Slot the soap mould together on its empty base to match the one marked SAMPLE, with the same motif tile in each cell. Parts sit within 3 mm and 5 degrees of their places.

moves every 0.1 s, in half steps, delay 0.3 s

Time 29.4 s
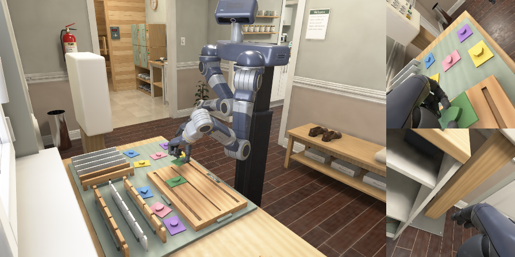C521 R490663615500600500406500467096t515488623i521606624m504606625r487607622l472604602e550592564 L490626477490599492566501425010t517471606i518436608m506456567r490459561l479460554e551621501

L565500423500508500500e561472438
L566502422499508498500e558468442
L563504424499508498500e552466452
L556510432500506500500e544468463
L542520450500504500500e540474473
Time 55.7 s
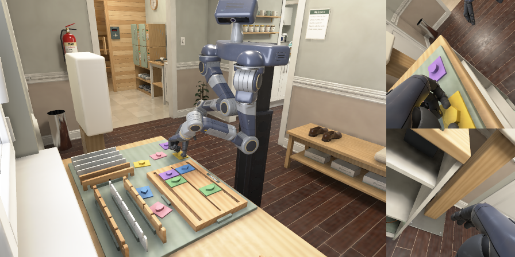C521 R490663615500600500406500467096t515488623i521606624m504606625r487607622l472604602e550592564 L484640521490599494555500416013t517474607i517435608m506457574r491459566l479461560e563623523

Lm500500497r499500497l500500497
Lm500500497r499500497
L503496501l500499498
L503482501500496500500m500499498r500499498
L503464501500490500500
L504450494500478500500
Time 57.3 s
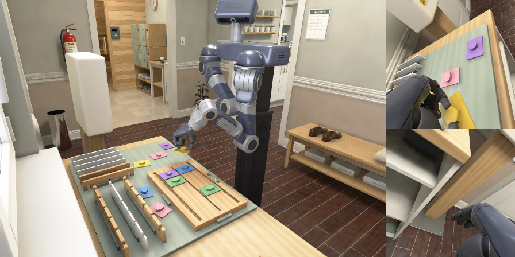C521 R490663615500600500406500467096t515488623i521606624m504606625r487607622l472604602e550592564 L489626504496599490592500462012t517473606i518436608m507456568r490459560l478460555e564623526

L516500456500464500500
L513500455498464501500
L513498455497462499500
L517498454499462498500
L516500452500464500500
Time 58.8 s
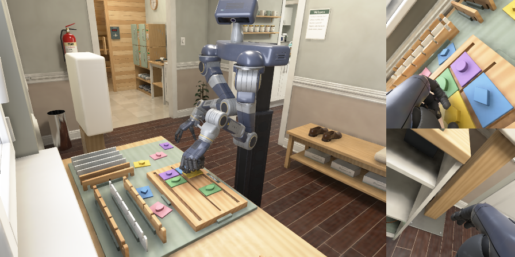C521 R490663615500600500406500467096t515488623i521606624m504606625r487607622l472604602e550592564 L500633468506599491583500556012t517473606i518436608m507456568r490459560l478460555e564622533

L500504500503502501500
L500510500504502503500
L500508500504500503500
L501504502
hold
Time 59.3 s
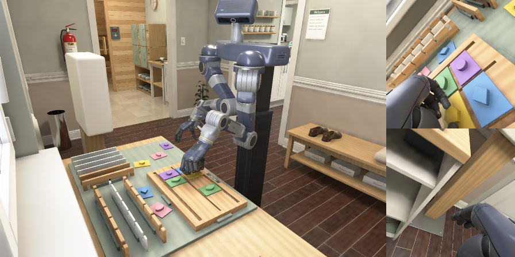C521 R490663615500600500406500467096t515488623i521606624m504606625r487607622l472604602e550592564 L500634468505600492583500555012t517473606i518436608m507456568r490459560l478460555e564622534

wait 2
Lt500499500i500502499
Lt500499500i500501500
Lt500502500i500498500
Lt500503500i500497500
Lt500505501i500496500
Lt499506500i499493500m500500502r500500501l500500501
Lt499503500m500500504r500500502l500500502
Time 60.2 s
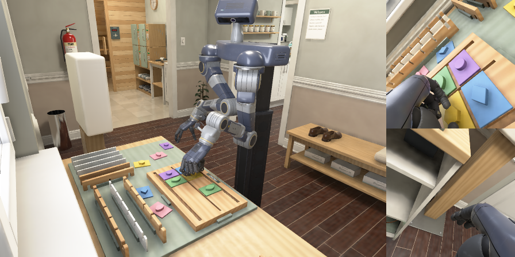C521 R490663615500600500406500467096t515488623i521606624m504606625r487607622l472604602e550592564 L500635468505600493583500555014t517474607i517434608m507456568r490459560l478460555e564622534

Lm500501505r500500503l500500503
Lt500500499l500500502
Lm500500502r500500502l500500502
Lm500500501r500500502
Ll501500501
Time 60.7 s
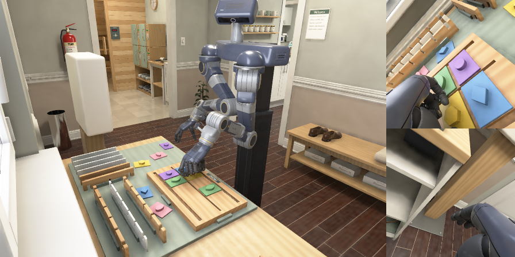C521 R490663615500600500406500467096t515488623i521606624m504606625r487607622l472604602e550592564 L500635468505600493583500555022t516479607i517427608m507457572r490459563l478460557e564622534

L501496502m500500501r500501501
L501492502r500501501l501501501
L499482503
L496470509
L483466524
L467472546
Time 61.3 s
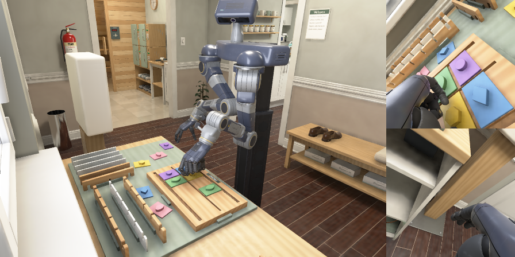C521 R490663615500600500406500467096t515488623i521606624m504606625r487607622l472604602e550592564 L500633468505600493583500555023t516479606i516427608m506457574r490460566l479461560e564622533

L452482562499498498500
L444490572499496498500
L441498579
L439500579498498501500
L440500577498496501500
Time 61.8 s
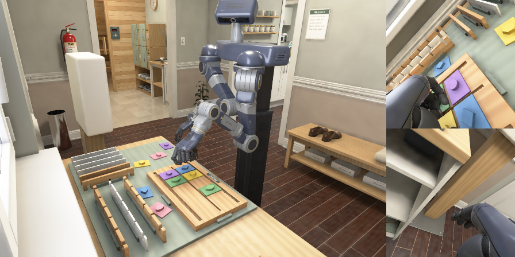C521 R490663615500600500406500467096t515488623i521606624m504606625r487607622l472604602e550592564 L490627481506600492583500556023t516479606i516427608m506457574r490460566l479461560e563623524

L440498577499496498500e444494423
L441500579e428486422
L440502577500498500500
L442506576500496500500
L446512571
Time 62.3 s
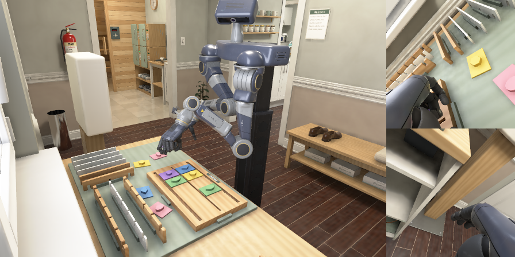C521 R490663615500600500406500467096t515488623i521606624m504606625r487607622l472604602e550592564 L472627503507599490581500559023t516479606i516427608m506457574r490460566l479461560e551622507

L459520556
L477528534
L490524516
L498512505
L501502502500498500500
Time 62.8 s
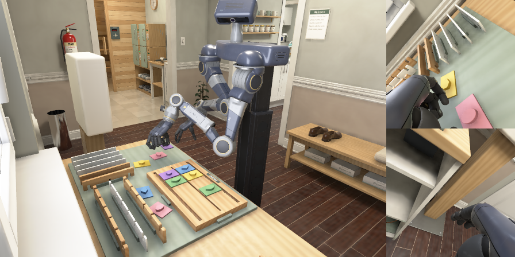C521 R490663616500600500406500467096t515488623i521606624m504606625r487607622l472604602e550592564 L459632519507599490580500560023t516479606i516427608m506457574r490460566l479461560e535618503

hold
hold
L502518499t501495501i501505500
L504534498
L504530500501500502500i501505500
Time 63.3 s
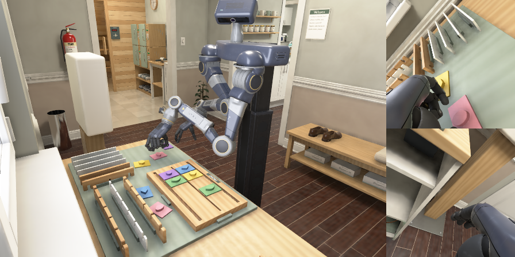C521 R490663616500600500406500467096t515488623i521606624m504606625r487607622l472604602e550592564 L459633520508599490579500561023t516479606i516427608m506457574r490460566l479461560e535618503

L503518501t500498500i500505500
L501510502i500505500
Lt500498500i500505500
Lt501497500i501505500
Lt501496500i501505500
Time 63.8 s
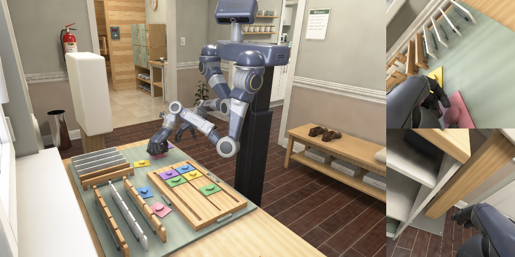C521 R490663616500600500406500467096t515488623i521606624m504606625r487607622l472604602e550592564 L459640520507599491579500561013t517474607i517435608m507457574r490460566l479461560e540620505

Lt500499499i500501499
Lt499499498i500503498m500500499r500500499l500500499
Lm500500497r500500497l500500498
Lt500497499i501504499l501500497
Lm500500497r500500497
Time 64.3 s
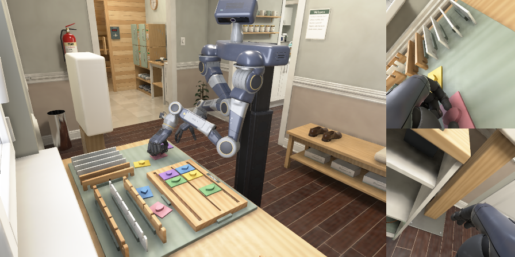C521 R490663616500600500406500467096t515488623i521606624m504606625r487607622l472604602e550592564 L459640520507599491579500561010t517472607i518438608m507457574r490460566l479461559e540620505

Lm500500497r500500497l500499498
Lm500500497r500499498l500499498
L503484501m500500497r500499498
L502466499
L504450494
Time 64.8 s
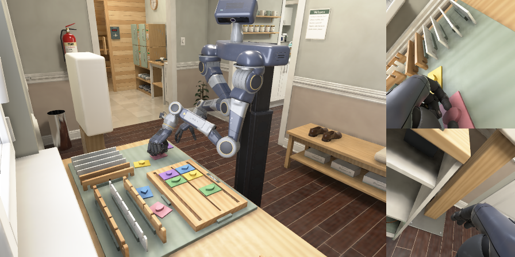C521 R490663616500600500406500467096t515488623i521606624m504606625r487607622l472604602e550592564 L459640520507599491579500561009t518471607i518438608m507456569r490460561l479460556e540620505

L510442484500502500500e478488482
L522452458e502496481
L532468435
L539484418500502500500
L543494407
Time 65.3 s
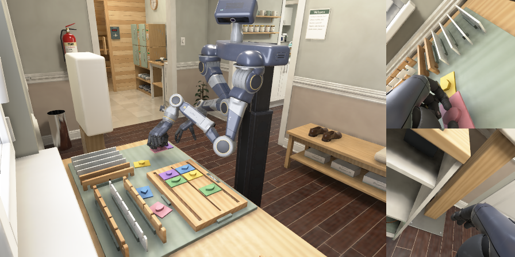C521 R490663616500600500406500467096t515488623i521606624m504606625r487607622l472604602e550592564 L461628515507599491580500560009t518471607i518438608m507456567r490459560l479460555e537618501

L544498404499502498500
L543500407
L543500407498504501500
L545498406
L545498406500502500500
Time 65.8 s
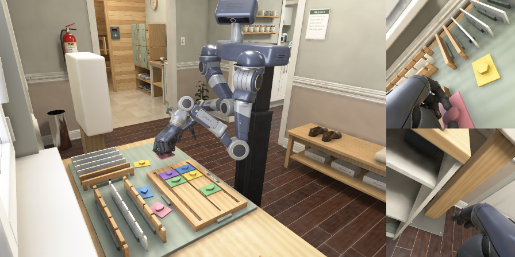C521 R490663615500600500406500467096t515488623i521606624m504606625r487607622l472604602e550592564 L473626489507599491581500559009t518471607i518438608m507456567r490459560l479460555e552622505

L545500406500502500500
L544500404
L543502407497502499500e508496480
L539508416
L534516429500502500500
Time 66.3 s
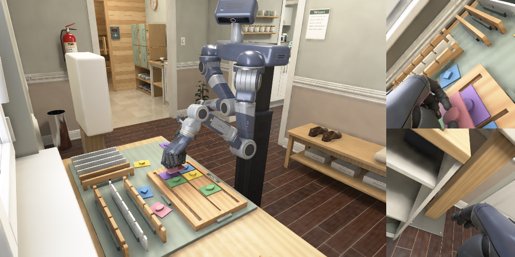C521 R490663615500600500406500467096t515488623i521606624m504606625r487607622l472604602e550592564 L485626462506599491582500557009t518471607i518438608m507456567r490459560l479460555e557623508

L524524454
L513530480
L504520496
hold
hold
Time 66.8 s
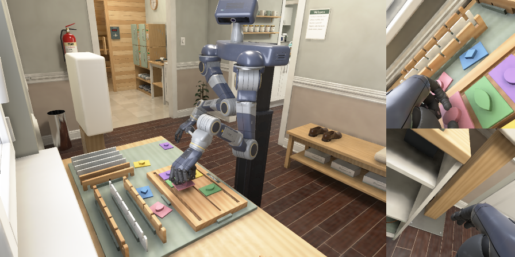C521 R490663615500600500406500467096t515488623i521606624m504606625r487607622l472604602e550592564 L492632445506599491583500555009t518471607i518438608m507456567r490459560l479460555e559622507

L500502504498498501500
L500508504499496503500
L500506504
L502502504
hold
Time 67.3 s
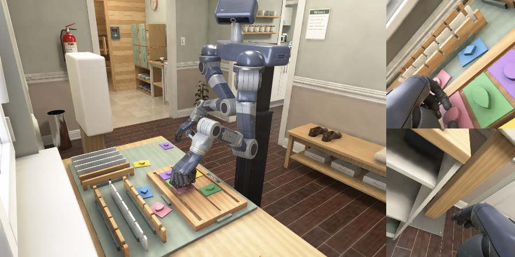C521 R490663615500600500406500467096t515488623i521606624m504606625r487607622l472604602e550592564 L492634445506599490582501557009t518471607i518438608m507456567r490459560l479460555e559623509

hold
L501498502
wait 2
Lt500499499i500503498l500500499
Lt500499500i500501500l500500499
Lt500501500i500499500l500500501
Lt500503500i500498500l500500501
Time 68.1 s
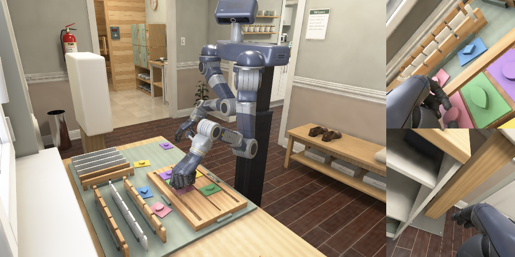C521 R490663615500600500406500467096t515488623i521606624m504606625r487607622l472604602e550592564 L492634446506599490582501557009t518471607i518438608m507456567r490459560l479460555e559623509

Lt500504501i500497499
Lt500505501i500496500
Lt499509501i499490499m500500503r500500502l500500502
Lt499506500m500500505r500502503l501501502
Lt499503498m500500505r500502503l501501503
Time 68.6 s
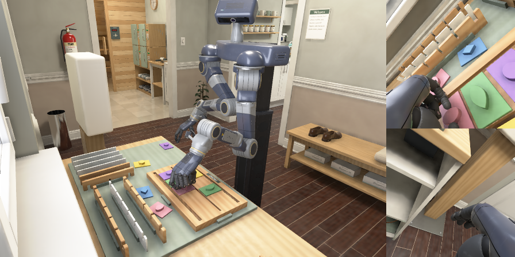C521 R490663615500600500406500467096t515488623i521606624m504606625r487607622l472604602e550592564 L492634446506599490582501557015t518475608i518434608m507456567r490459560l478460555e559623509

Li499498500m500500504r500501503
Lr500499503l500500502
Lr500500502
L501496502r500499501
L501492502
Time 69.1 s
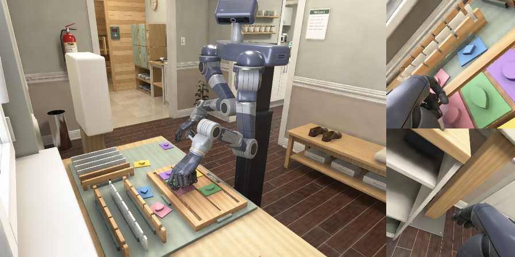C521 R490663615500600500406500467096t515488623i521606624m504606625r487607622l472604602e550592564 L492634446506599490582501557024t516480606i516426608m507457574r490460565l479461559e559623509

L502488504
L501476511500502500500
L495464522500508500500
L488466548500518500500
L483476573500528500500
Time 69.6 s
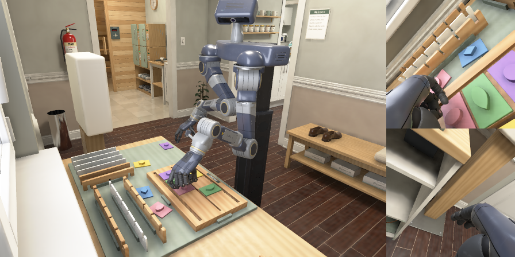C521 R490663615500600500406500467096t515488623i521606624m504606625r487607622l472604602e550592564 L492632446506599491583501556024t516480606i516426608m507457574r490460566l479461559e559623508

L480488586500534500500
L479496589500536500500
L480498586500536500500
L480498581500538500500
L481500579500538500500
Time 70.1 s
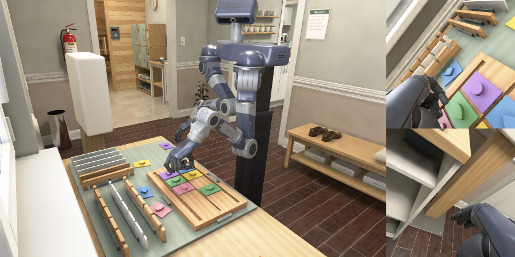C521 R490663615500600500406500467096t515488623i521606624m504606625r487607622l472604602e550592564 L487626465503599489594501533024t516480606i516426608m507457574r490460566l479461559e559623512

L483500578502536499500
L482498576502536499500
L482498576500538500500
L483500573500538500500
L483500573500536500500
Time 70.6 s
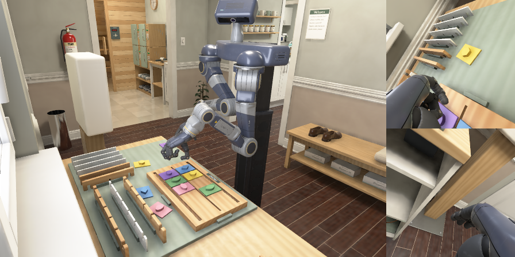C521 R490663615500600500406500467096t515488623i521606624m504606625r487607622l472604602e550592564 L481626487499599489600500497024t516480606i516426608m507457574r490460566l479461559e560623516

L483498573500536500500
L483498573500536500500e494498474
L481498574501536502500
L481500574501536502500
L483500578500538500500
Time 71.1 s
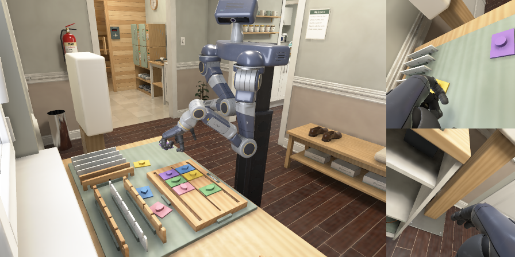C521 R490663615500600500406500467096t515488623i521606624m504606625r487607622l472604602e550592564 L475626507496599489593500462024t516480606i516426608m507457574r490460566l479461559e559623512

L481498579500538500500
L480498581502536499500
L481502583502536499500
L479510584501534502500
L479516580501532502500
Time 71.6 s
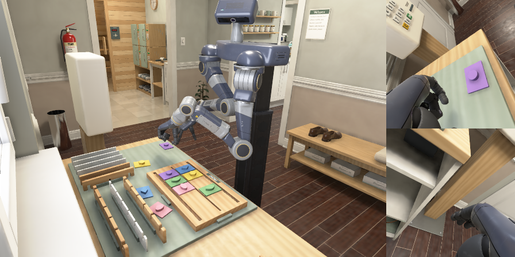C521 R490663615500600500406500467096t515488623i521606624m504606625r487607622l472604602e550592564 L470626529492599491573499432024t516480606i516426608m507457574r490460566l479461559e550621502

L486526558501526502500
L494532532501516502500
L498522514501508502500
hold
hold
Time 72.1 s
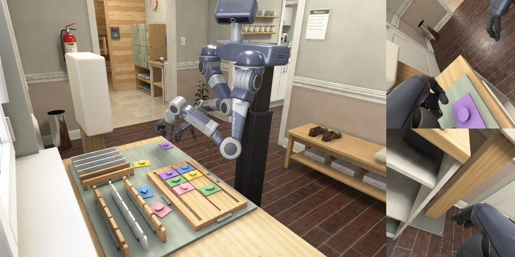C521 R490663616500600500406500467096t515488623i521606624m504606625r487607622l472604602e550592564 L465632547490599493553499415024t516480606i516426608m507457574r490460566l479461559e542619499

hold
hold
L501518502t500497500i500504500
L500536500t500496500i500505500
L502530499i501505500e516506505
L502518499i500505500
